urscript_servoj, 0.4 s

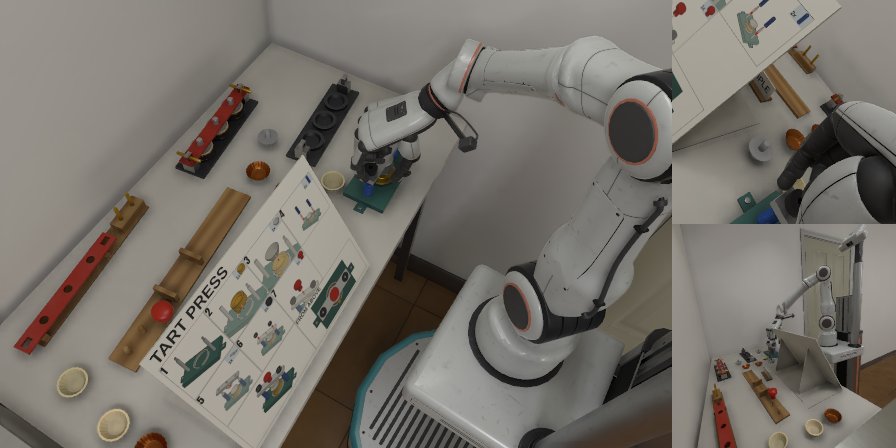R joints 40 -3 132 33 59 -123, 435 -141 114, 1 -1 -100, 82 57 0, 24, tips 22 35 176, 21 99 178, 9 62 105, -14 57 94, -31 55 84. Torso joints 510. Base. Camera 152 467 973, 29 -45 -84, -83 -56 2
servoj([0.7007, -0.0509, 2.3105, 0.5690, 1.0367, -2.1456])
rq_move(210)
set_thumb([0.022, 0.035, 0.176])
set_index([0.021, 0.099, 0.178])
set_middle([0.009, 0.062, 0.105])
set_ring([-0.014, 0.057, 0.094])
set_little([-0.031, 0.055, 0.084])
set_torso([0.510])
set_base([0.000, 0.000, 0.0000])

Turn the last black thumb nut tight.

servoj([0.6986, 0.1055, 2.1319, 0.5391, 1.0597, -2.1196])
rq_move(209)
set_thumb([0.022, 0.035, 0.177])
set_index([0.021, 0.097, 0.178])
set_little([-0.030, 0.055, 0.084])
set_base([0.000, 0.000, -0.0002])
